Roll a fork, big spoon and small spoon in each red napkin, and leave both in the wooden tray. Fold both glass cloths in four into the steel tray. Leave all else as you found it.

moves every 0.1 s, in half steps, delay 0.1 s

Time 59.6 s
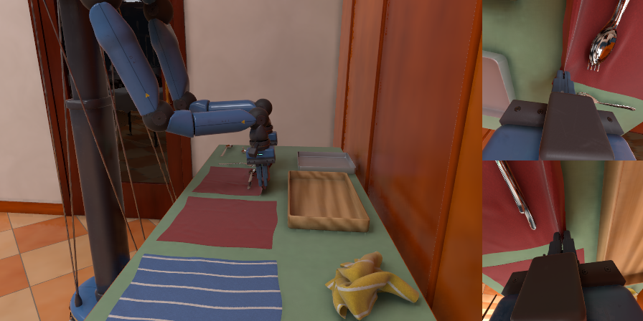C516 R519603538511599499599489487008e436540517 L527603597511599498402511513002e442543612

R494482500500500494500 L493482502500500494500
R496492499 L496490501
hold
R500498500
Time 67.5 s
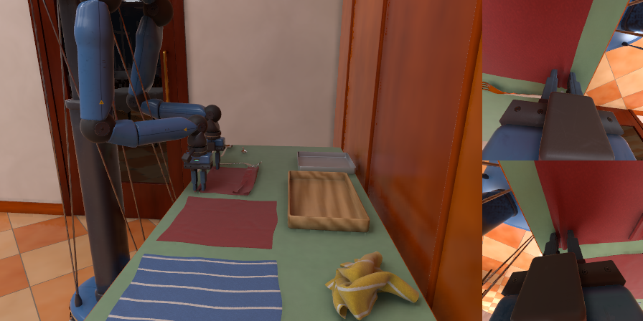C516 R463611547500600500599500487020e397544502 L471611607500600500401500513022e394540621

R504504499 L504504499
R504504499500500500494 L506504500500500500494
R507504498 L507504498
R507504498500500500496 L506504500500500500497
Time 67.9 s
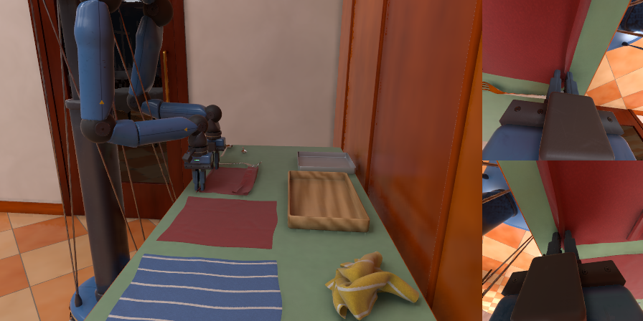C516 R463611547500600500599500487012e398544503 L472611607500600500401500513011e395540621

R507504498 L506504500
L506504500500500500497
hold
R503504499
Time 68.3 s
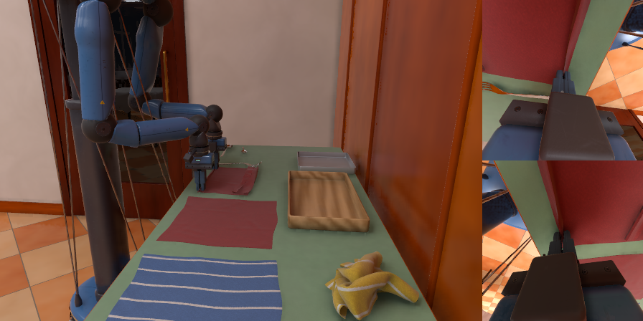C516 R464611547500600500599500487008e398544503 L473611607500600500401500514003e395540621

hold
R504504499 L504506501500500500497
hold
hold
L501506503503498499504
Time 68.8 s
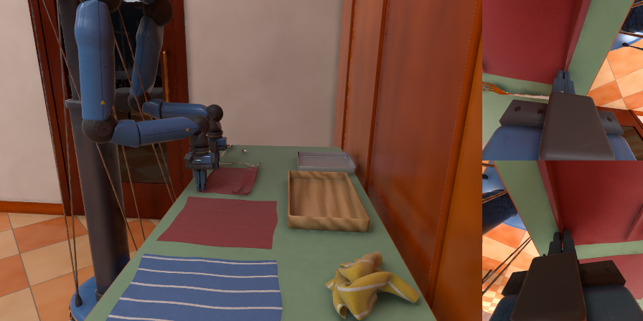C516 R464611547500600500599500487008e398544503 L473611606500600499401500514002e396541620

hold
hold
hold
hold
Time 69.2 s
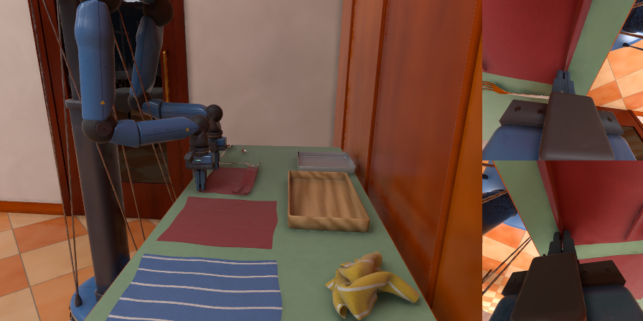C516 R464611547500600500599500487008e398544503 L473611606500600500401501513002e395540621

hold
hold
hold
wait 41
R509488499 L508490503
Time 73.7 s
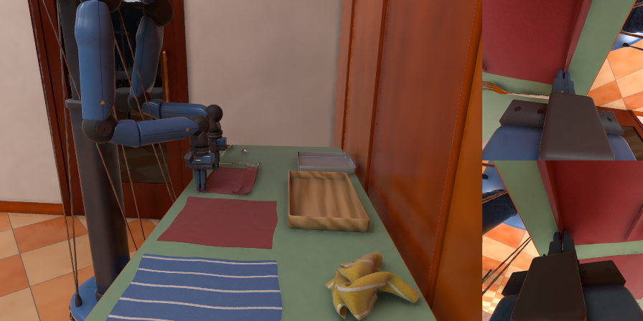C516 R464611547500600500599500487008e398544503 L473611606501600500401501513002e395540621

R517470495 L515472501
R523454495 L522456497
R525446494 L525446496
R527446495 L527446495
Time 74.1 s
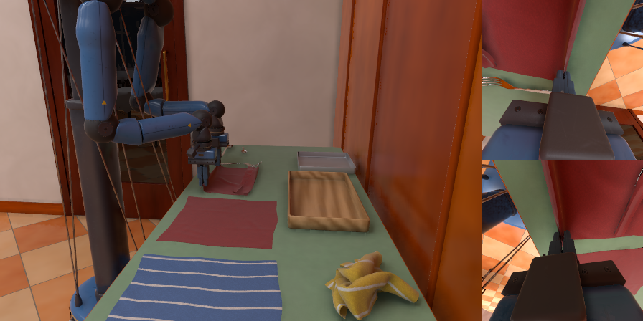C516 R468605546500600500599500487008e399544504 L476605606500600500401500513002e397541621

R532452494 L532452494
R543458492 L543458492
R554464491 L551464493
R565468491 L560468491
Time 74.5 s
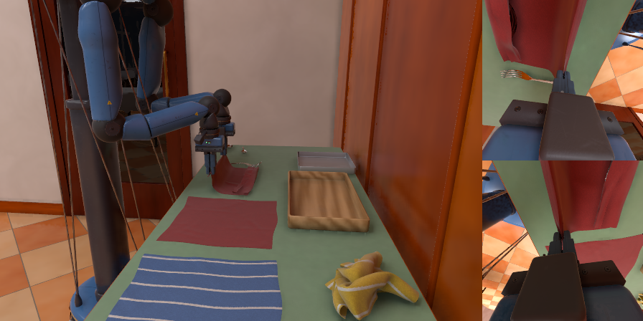C516 R477593544500600501599500487008e407545509 L485593605501600500401501513002e408544618

R572470489 L567472490
R572472487 L570474488
R568476488 L567474490
R556480490 L556478490
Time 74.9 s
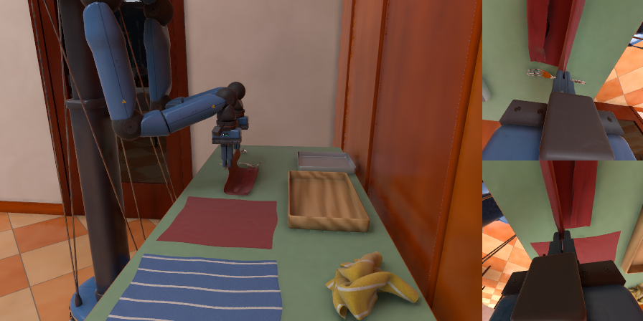C516 R490588542500600501599500487008e418544513 L498588603500600500401500513002e421545616

R542484494 L541484493
R523492495 L520492497
hold
L500500500
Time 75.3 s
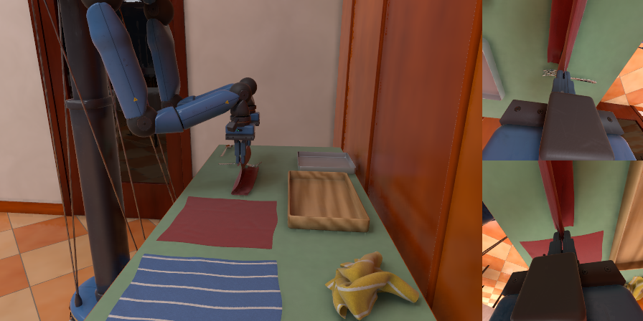C516 R500584541500600500599501487008e426542516 L507584601500600500401500513002e431544614

hold
hold
hold
hold
